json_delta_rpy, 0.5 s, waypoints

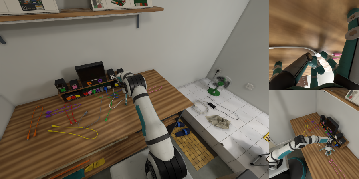R 702 -114 10, -17 -34 -92, -42 -82 38, 41, tips 0 28 100, 110 -36 130, 17 23 146, -17 23 146, -111 -36 130. Base. Camera 20 153 783, 67 -30 -68, -41 -91 0

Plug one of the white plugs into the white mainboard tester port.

{"arm": {"position": {"x": -0.3, "y": 0.1, "z": -2.1}, "grip": 0.16, "thumb": {"thumb_x": 0.0, "thumb_y": 0.1, "thumb_z": -0.5}, "index": {"index_x": 5.4, "index_y": -3.9, "index_z": -5.3}, "middle": {"middle_x": -7.0, "middle_y": -10.0, "middle_z": 1.0}, "ring": {"ring_x": 7.0, "ring_y": -9.0, "ring_z": 1.0}, "little": {"little_x": 1.2, "little_y": -0.3, "little_z": 0.7}}, "base": {"forward": -0.1, "left": 0.0, "turn_left": 0.0}}
